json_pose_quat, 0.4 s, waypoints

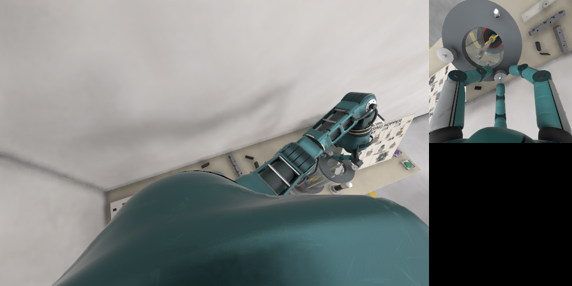R 189 -554 1101, 0 0 -100, 90 44 0, 37, tips 0 -26 152, 23 14 152, -23 13 153. Base. Head -20 62. Camera 90 -22 1700, 44 -16 -88, -34 -94 0
{"arm": {"position": [0.189, -0.554, 1.101], "rotation": [0.002, -0.529, -0.849, -0.001], "gripper": 0.037, "thumb": [0.000, -0.026, 0.152], "index": [0.023, 0.014, 0.152], "middle": [-0.023, 0.013, 0.153]}, "base": [0.000, 0.000, 0.000], "head": [-0.349, 1.081]}

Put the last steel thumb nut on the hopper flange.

{"arm": {"position": [0.189, -0.554, 1.104], "index": [0.023, 0.013, 0.153]}}
